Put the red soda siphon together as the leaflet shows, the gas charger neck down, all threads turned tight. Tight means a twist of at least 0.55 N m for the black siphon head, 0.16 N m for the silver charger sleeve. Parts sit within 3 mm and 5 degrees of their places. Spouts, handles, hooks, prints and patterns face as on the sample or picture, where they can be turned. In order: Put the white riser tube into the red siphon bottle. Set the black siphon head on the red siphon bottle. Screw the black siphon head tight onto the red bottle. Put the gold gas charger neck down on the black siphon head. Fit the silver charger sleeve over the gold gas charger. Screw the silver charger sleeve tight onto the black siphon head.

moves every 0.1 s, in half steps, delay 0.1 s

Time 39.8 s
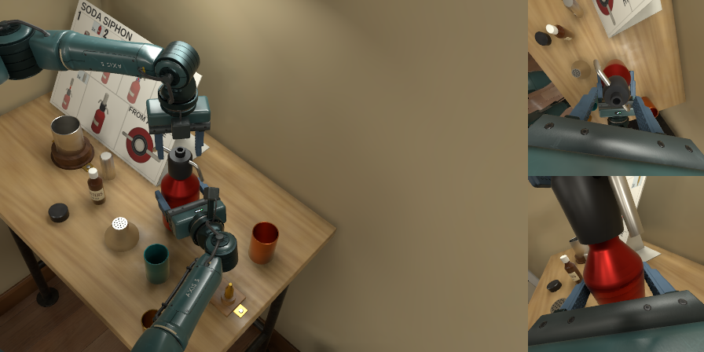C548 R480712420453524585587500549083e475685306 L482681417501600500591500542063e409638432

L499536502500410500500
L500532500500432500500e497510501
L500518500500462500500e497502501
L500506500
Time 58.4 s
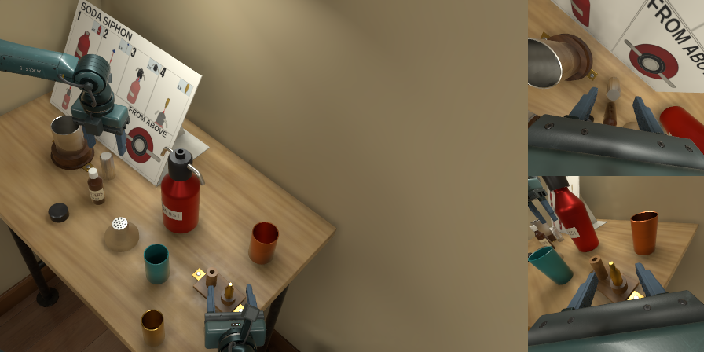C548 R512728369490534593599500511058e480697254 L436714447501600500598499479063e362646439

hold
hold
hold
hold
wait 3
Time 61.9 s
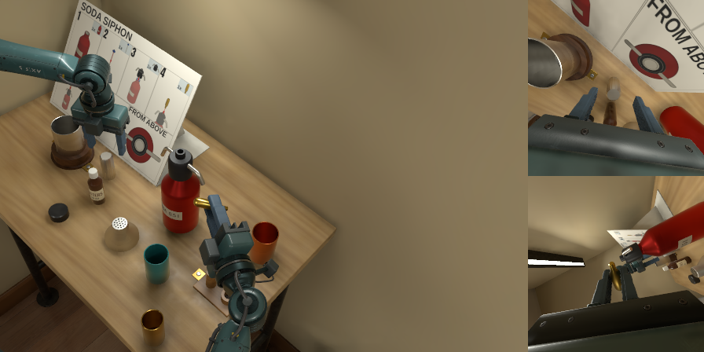C548 R497676393463489592449585490016e490688273 L436714447501600500598499479063e362645439

R467448553481470597500
R462454562480466596500
R459462569478464591500
R455480574480466577500
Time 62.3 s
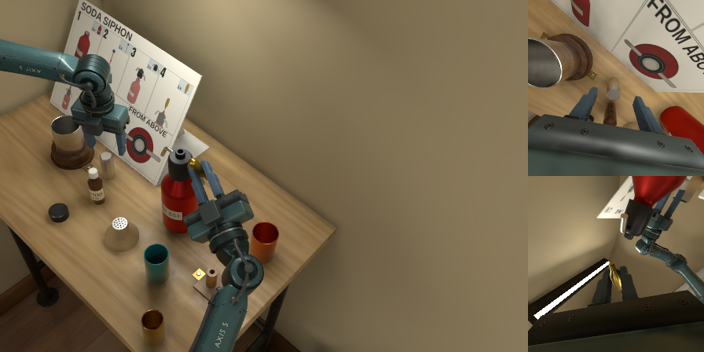C548 R490668404457474586413537467016e488684288 L436714447501600500598499479063e362645439

R457496575483472560500
R465510561491484533500
R475514544497494512500
R488510521499500502500
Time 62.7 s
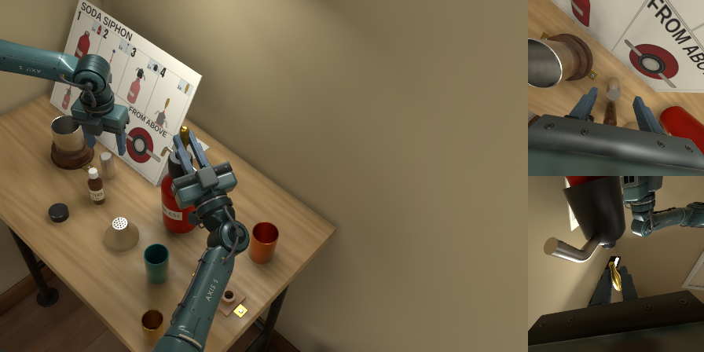C548 R481667418453466582413500450016e482681304 L435714447501600500598499479063e362645439

hold
hold
hold
hold
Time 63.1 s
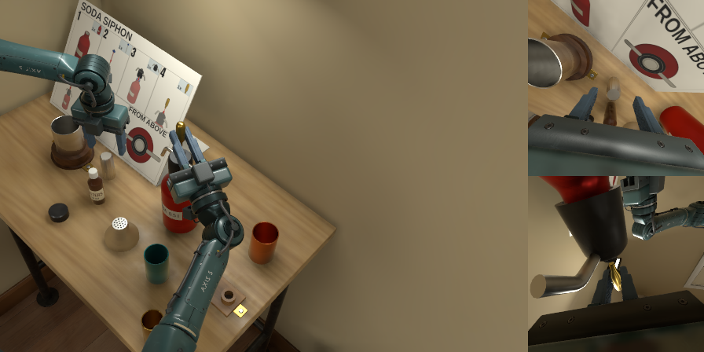C548 R481668420454466582413500451016e481681304 L436714447501600500598499479063e362645439

hold
R500500500
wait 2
R500502500
R500506500
R501510498
R502510496
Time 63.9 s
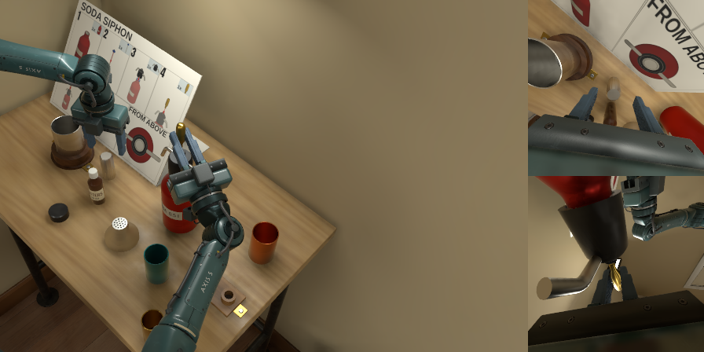C548 R481669420454466582413500451016e481681304 L436714447501600500598499479063e362645439

R502508496
R501508498
R500510500
R500510500
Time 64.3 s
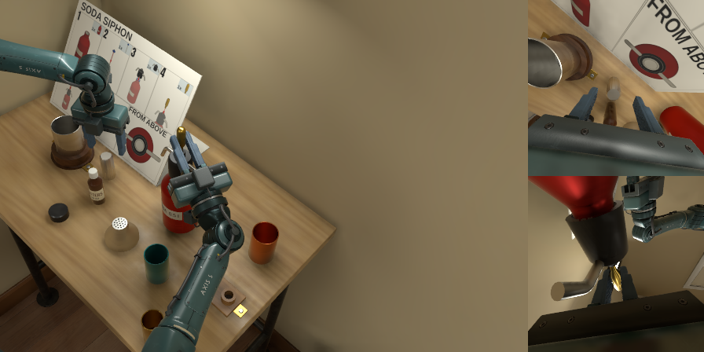C548 R481671419454466582413500451016e480681304 L436714447501600500598499479063e362645439

R500510500
R500510500
R500510500
R500510500
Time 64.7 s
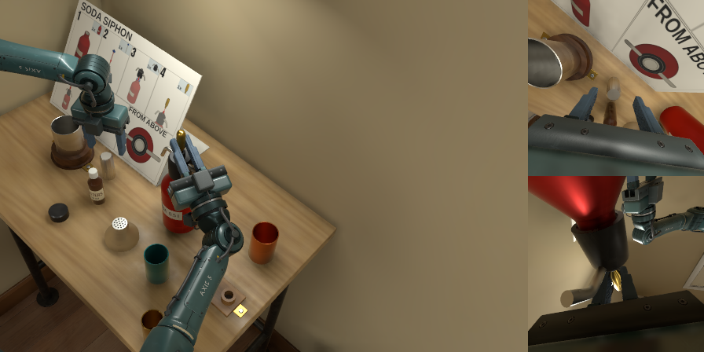C548 R481673419454466582413500451016e480682305 L435714447501600500598499479063e362645439

R500510500
R500510500
R500500500
hold
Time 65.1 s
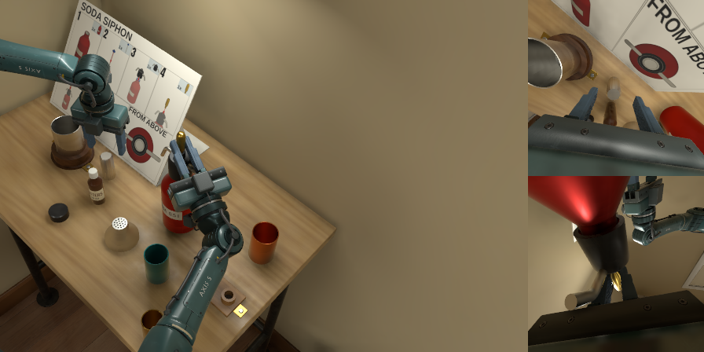C548 R481674419454466582413500451016e479682305 L435714447501600500598499479063e362645439

hold
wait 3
R500500500500500500520
hold
hold
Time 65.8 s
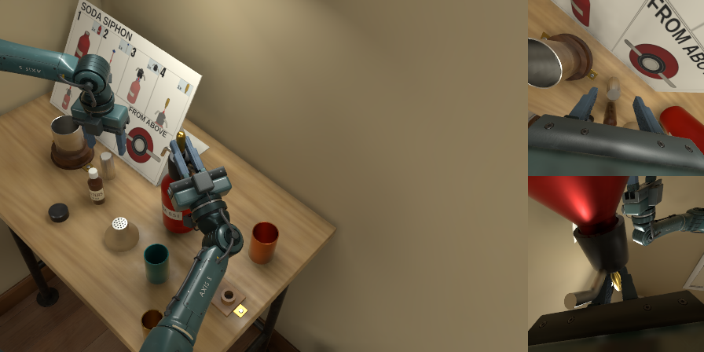C548 R481674419454466582413500451022e480682305 L436714447501600500598499479063e362645439

hold
hold
hold
hold
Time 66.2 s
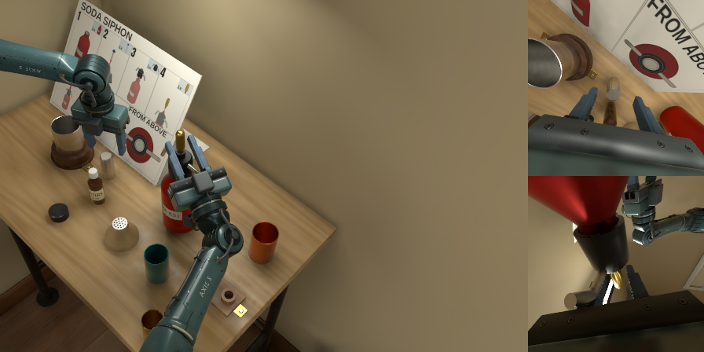C548 R481674419454466582413500451036e480682305 L436714447501600500598499479063e362645439

hold
R509508485500500500540
R520514465500500500540
R528520454501502498540
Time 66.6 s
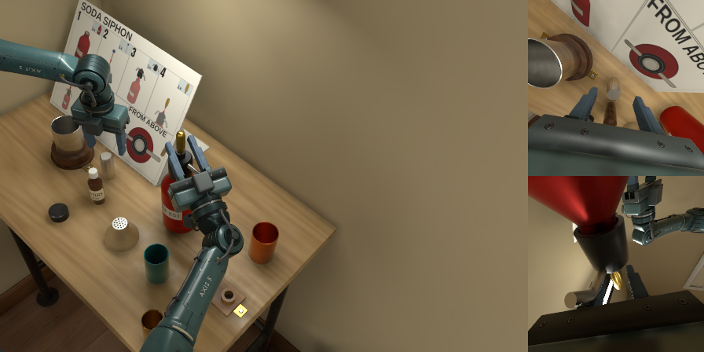C548 R483675416454466582413500451045e481683302 L435714447501600500598499479063e362645439

R525518455503502493540
R522520462508510473540
R517520468517518448540
R515524472525524428538
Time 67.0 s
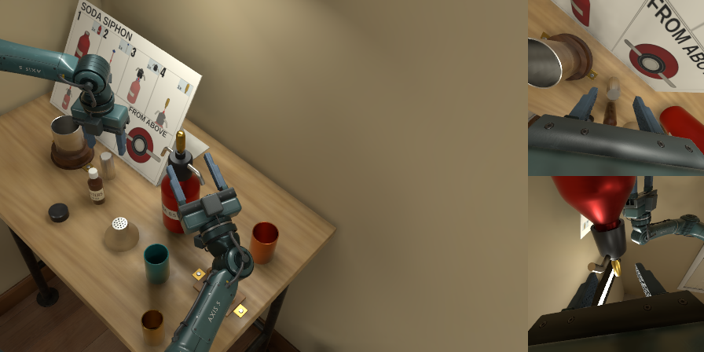C548 R487679408453469583411514456077e484686294 L436714447501600500598499479063e362645439

R514526474529526414500
R514526475532524407500
R512528479533522405500
R511528481533518405500
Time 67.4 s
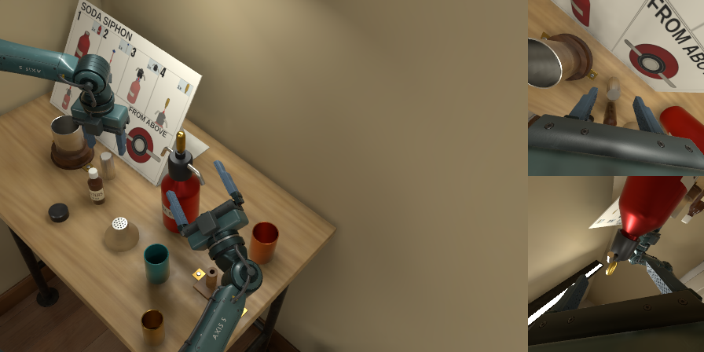C548 R491685402451483586442579483110e485688288 L436714447501600500598499479063e362645439

R510528483533514405500
R509528485533512405500
R507528485534508403500
R507528485534504403500
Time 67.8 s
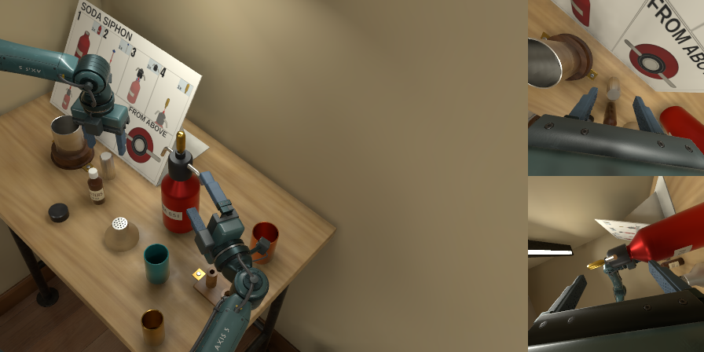C548 R493691398451497587508599508110e486688284 L436714447501600500598499479063e362645439

R509530486534500403500
R509534486536496404500
R506536487536494404500
R503540493534490403500
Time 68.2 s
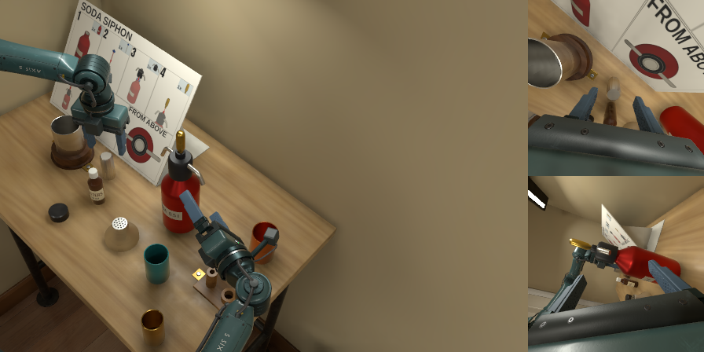C548 R494697395451509586563573528110e486689282 L436714447501600500598499479063e362645439

R500540500533488405500
R494536513530486417500
R488528521522486433500
R484516526512492459500
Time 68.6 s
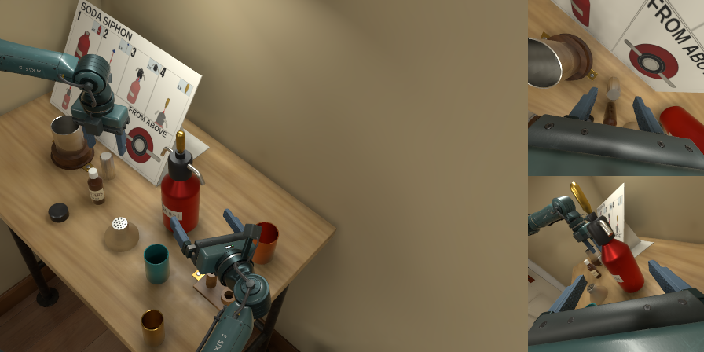C548 R493705397452522585587508548110e485689284 L436714447501600500598499479063e362645439

R486512526506496483500
R491506515
R497500505500500500500
hold
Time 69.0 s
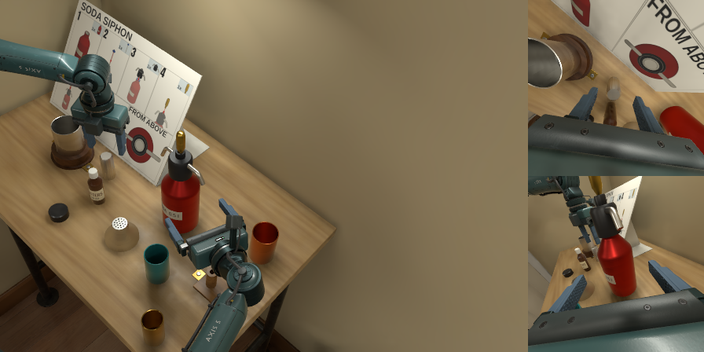C548 R491707400452524584587500550110e484689287 L436714447501600500598499479063e362645439

hold
R500500500
hold
hold
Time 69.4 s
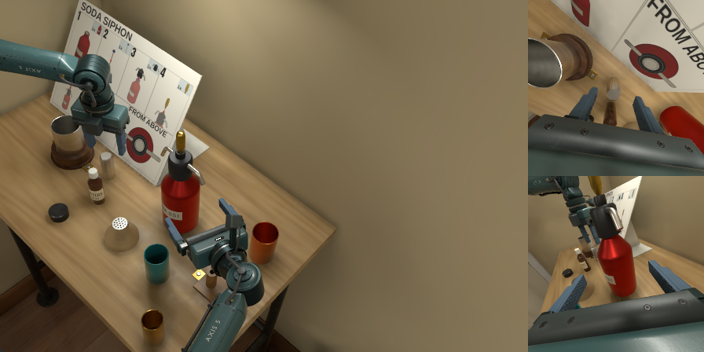C548 R491707400452524584587500549110e484689287 L436714447501600500598499479063e362645439

hold
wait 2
R489506519 L499514497500498500487
R478512538 L495528496500496500500
R468514554 L494542495499496502500
